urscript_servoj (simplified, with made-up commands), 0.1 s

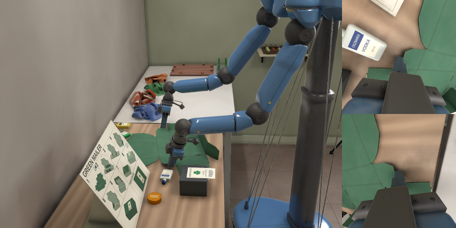R joints 9 27 57 19 -74 -11, 634 -231 20, 22 28 -93, 1 -96 -29, 0. L joints 2 18 71 15 -75 6, 602 175 21, 26 -24 -93, 13 -95 28, 0. Torso joints 740. Base. Camera 617 1571 871, -2 -92 -39, -100 4 -4
right: servoj([0.1550, 0.4772, 0.9874, 0.3317, -1.2976, -0.1959])
right: rq_move(255)
left: servoj([0.0294, 0.3157, 1.2403, 0.2646, -1.3027, 0.1010])
left: rq_move(255)
set_torso([0.740])
set_base([0.000, 0.000, 0.0000])

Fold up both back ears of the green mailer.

right: servoj([0.1716, 0.4891, 0.9583, 0.3983, -1.3096, -0.2115])
left: servoj([0.0502, 0.3203, 1.2284, 0.3360, -1.3064, 0.0829])
set_base([0.000, 0.000, -0.0002])
